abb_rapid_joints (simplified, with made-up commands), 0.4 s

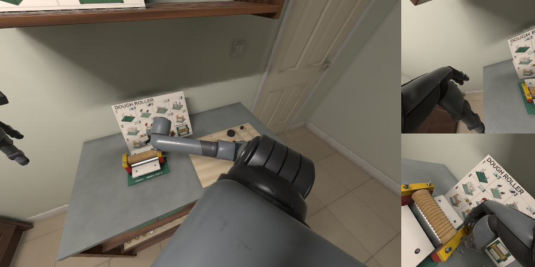R joints 9 42 -24 109 15 -71 47, 570 -286 134, 0 0 -100, 98 -19 0, 26, tips 16 25 124, 25 69 124, 6 68 125, -14 43 57. L joints 92 57 -67 92 -107 79 -124, 604 58 431, 0 0 -100, -100 0 0, 96, tips 17 13 122, 29 -106 123, 6 -107 125, -18 -107 121. Torso joints 756. Base. Head -53 47. Camera 98 -64 711, 41 -54 -73, -80 -61 0
T_ROB_R: MoveAbsJ [8.7,41.5,-23.9,109.4,14.9,-70.6,47.5], v10, fine, tool0;
T_ROB_R: g_MoveTo 26.4;
T_ROB_R: Set_thumb [15.6,25.5,123.6];
T_ROB_R: Set_index [25.5,68.5,124.5];
T_ROB_R: Set_middle [5.6,68.3,124.7];
T_ROB_R: Set_ring [-13.5,42.7,56.6];
T_ROB_L: MoveAbsJ [92.0,57.5,-66.9,92.0,-107.3,79.0,-124.1], v10, fine, tool0;
T_ROB_L: g_MoveTo 96.0;
T_ROB_L: Set_thumb [16.9,12.6,122.0];
T_ROB_L: Set_index [29.1,-106.0,123.5];
T_ROB_L: Set_middle [5.6,-106.9,124.6];
T_ROB_L: Set_ring [-18.0,-107.0,121.0];
Set_torso [756.1];
Set_base [0.0,0.0,0.0];
Set_head [-52.7,47.0];

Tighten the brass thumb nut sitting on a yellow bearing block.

T_ROB_R: MoveAbsJ [14.4,57.5,-24.4,104.5,64.3,-54.0,-10.6], v200, fine, tool0;
T_ROB_R: g_MoveTo 28.8;
T_ROB_R: Set_thumb [16.1,23.9,123.6];
T_ROB_R: Set_index [25.5,69.5,124.5];
T_ROB_R: Set_middle [5.6,68.7,124.6];
T_ROB_R: Set_ring [-13.4,40.7,65.3];
T_ROB_L: MoveAbsJ [92.0,57.4,-66.9,91.9,-107.3,79.0,-124.1], v10, fine, tool0;
